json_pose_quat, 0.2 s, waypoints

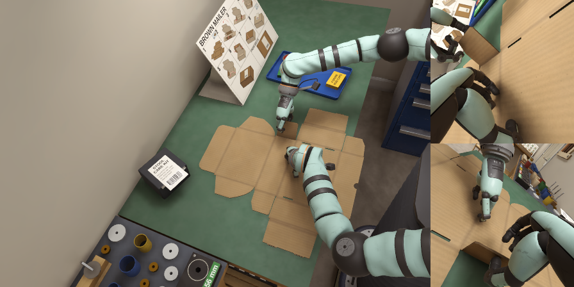R 552 -121 51, -12 10 -99, 18 98 8, 16, tips 14 19 91, 14 59 91, 6 36 62. L 498 -10 1, 11 10 -99, -56 83 2, 28, tips 13 -12 91, 13 -68 91, 5 -37 62. Base. Camera 358 588 996, 34 -49 -81, -90 -41 -13
{"right": {"position": [0.552, -0.121, 0.051], "rotation": [0.063, -0.085, -0.993, -0.047], "gripper": 0.016, "thumb": [0.014, 0.019, 0.091], "index": [0.014, 0.059, 0.091], "middle": [0.006, 0.036, 0.062]}, "left": {"position": [0.498, -0.010, 0.001], "rotation": [0.066, -0.292, 0.954, 0.030], "gripper": 0.028, "thumb": [0.013, -0.012, 0.091], "index": [0.013, -0.068, 0.091], "middle": [0.005, -0.037, 0.062]}, "base": [0.000, 0.000, 0.000]}

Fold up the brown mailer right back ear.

{"right": {"position": [0.555, -0.122, 0.049], "rotation": [0.062, -0.088, -0.993, -0.053], "gripper": 0.015, "thumb": [0.014, 0.019, 0.090], "index": [0.014, 0.058, 0.092], "middle": [0.005, 0.037, 0.063]}, "left": {"position": [0.500, -0.011, 0.000], "rotation": [0.065, -0.291, 0.954, 0.029], "gripper": 0.034, "index": [0.012, -0.081, 0.095], "middle": [0.005, -0.036, 0.063]}}
